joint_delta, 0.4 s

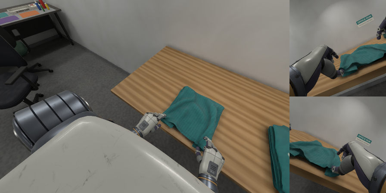R joints 14 49 -86 133 -67 -73 104, 361 -87 73, 68 27 -68, 71 1 71, 29, tips 15 16 124, 15 77 125, 6 44 74, -10 40 66, -21 40 60. L joints -12 51 -64 133 -83 -61 108, 338 119 79, 74 -25 -62, -64 -1 -76, 29, tips 15 -16 124, 15 -77 125, 6 -43 74, -10 -40 66, -22 -39 60. Torso joints 708. Base. Head 39 54. Camera 107 46 610, 46 37 -81, 63 -78 0

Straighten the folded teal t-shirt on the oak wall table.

R472533483500405489544501t500500500i500500500m501500500r500501500l500499500 L500500500500500500500501t500501500i500499500m500500500r500500499l501500500 B500500500
